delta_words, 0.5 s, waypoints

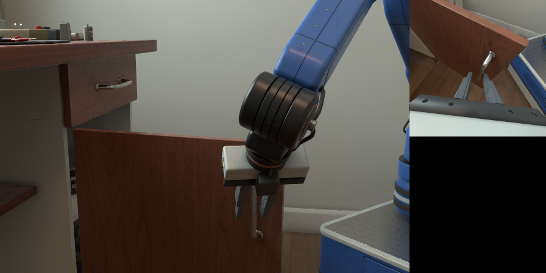R 83 312 816, -6 77 64, 100 0 10, 34. Camera 794, 0 21 98, 100 1 0

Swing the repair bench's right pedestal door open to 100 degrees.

R left 7 up 54 near 76 tipaway 0
